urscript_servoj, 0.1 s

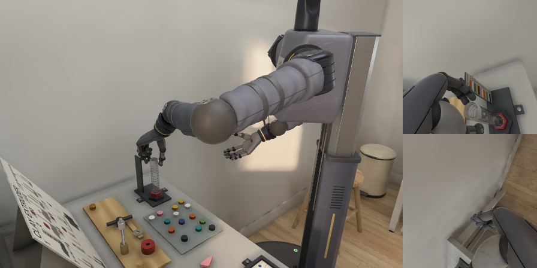R joints -59 19 -12 127 -69 -15 -124, 272 -201 96, 94 32 11, 20 -25 -95, 96, tips 15 -12 123, 21 106 124, 4 106 125, -13 107 122, -28 104 102. L joints 76 44 -98 110 43 -54 58, 531 117 158, -1 0 -100, -92 39 1, 39, tips 15 -20 125, 24 -73 125, 7 -73 126, -10 -40 66, -22 -39 59. Torso joints 729. Base. Camera 279 1027 638, 9 -92 -38, -100 -10 0
servoj([-1.0368, 0.3286, -0.2019, 2.2174, -1.2122, -0.2540, -2.1643]) # right
rq_move(0) # right
set_thumb([0.015, -0.012, 0.123]) # right
set_index([0.021, 0.106, 0.124]) # right
set_middle([0.004, 0.106, 0.125]) # right
set_ring([-0.013, 0.107, 0.122]) # right
set_little([-0.028, 0.104, 0.102]) # right
servoj([1.3297, 0.7754, -1.7063, 1.9193, 0.7535, -0.9421, 1.0193]) # left
rq_move(153) # left
set_thumb([0.015, -0.020, 0.125]) # left
set_index([0.024, -0.073, 0.125]) # left
set_middle([0.007, -0.073, 0.126]) # left
set_ring([-0.010, -0.040, 0.066]) # left
set_little([-0.022, -0.039, 0.059]) # left
set_torso([0.729])
set_base([0.000, 0.000, 0.0000])

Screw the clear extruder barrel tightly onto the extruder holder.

servoj([-1.0360, 0.3306, -0.2032, 2.2180, -1.2097, -0.2563, -2.1663]) # right
servoj([1.2543, 0.6745, -1.6295, 1.9394, 0.5973, -1.3142, 1.4634]) # left
rq_move(154) # left
set_middle([0.007, -0.073, 0.125]) # left
set_little([-0.021, -0.039, 0.058]) # left
set_base([0.000, 0.000, -0.0004])
